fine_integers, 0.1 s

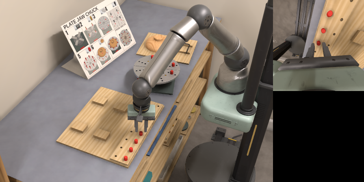R 307 491 55, 0 0 -100, 91 41 0, 27. Base. Camera -141 1509 1205, 32 -69 -65, -91 -42 0
30723,49137,5520,17030,26355,-6,2654,0,0,0

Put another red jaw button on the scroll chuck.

30831,49070,4082,17031,26351,-14,2654,0,14,0
